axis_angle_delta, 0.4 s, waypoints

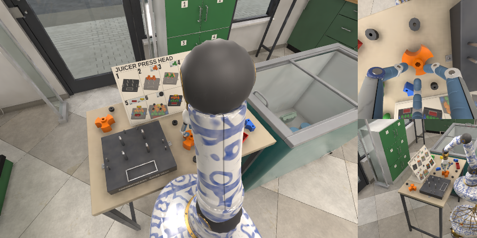R 384 -78 87, -1 0 -100, 70 71 -1, 35, tips 0 -30 145, 20 12 144, -20 12 144. Base. Head -21 51. Camera 11 124 692, 59 -22 -78, -35 -94 0

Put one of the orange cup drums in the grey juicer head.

position: 0.0 0.0 0.0; rotation: 0.35 -0.88 0.32 0.3; gripper: 4.6; thumb: 0.0 -0.1 0.2; index: 0.7 0.5 0.2; middle: -0.7 0.4 0.2
base: 0.0 0.0 0.0
